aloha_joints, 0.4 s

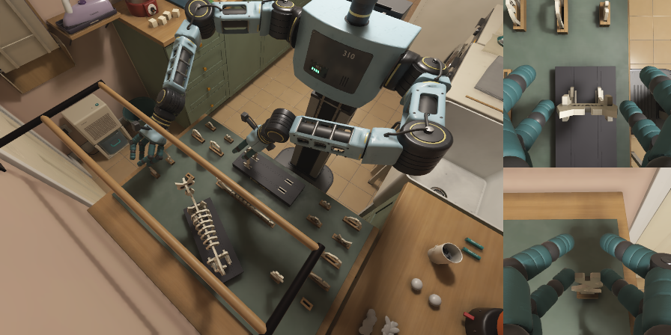R joints 96 55 -116 84 -137 28 -24, 698 -338 1011, 82 1 -58, 1 -100 0, 21, tips 19 -18 131, 19 19 131, -19 20 131, -19 -19 131. L joints 97 20 -103 98 -75 50 -108, 427 -95 1018, -3 -50 -86, -100 1 2, 88, tips 19 53 131, 19 -52 131, -19 -40 133, -19 40 133. Torso joints 751. Base. Camera 778 194 1661, -39 -30 -87, -63 78 1
[1.698, 0.341, -1.798, 1.714, -1.301, 0.868, -1.878, 0.79, 0.019, 0.053, 0.131, 0.019, -0.052, 0.131, -0.019, -0.040, 0.133, -0.019, 0.040, 0.133, 1.678, 0.956, -2.032, 1.470, -2.393, 0.484, -0.413, 0.19, 0.019, -0.018, 0.131, 0.019, 0.019, 0.131, -0.019, 0.020, 0.131, -0.019, -0.019, 0.131, 0.751, 0.000, 0.000, 0.000]

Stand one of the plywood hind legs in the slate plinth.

[1.725, 0.349, -1.770, 1.721, -1.274, 0.902, -1.875, 0.80, 0.019, 0.053, 0.131, 0.019, -0.053, 0.131, -0.019, -0.053, 0.131, -0.019, 0.052, 0.131, 1.680, 0.956, -2.031, 1.474, -2.392, 0.487, -0.414, 0.00, 0.019, -0.010, 0.128, 0.019, 0.003, 0.125, -0.019, 0.004, 0.125, -0.019, -0.002, 0.125, 0.751, 0.000, 0.000, 0.000]
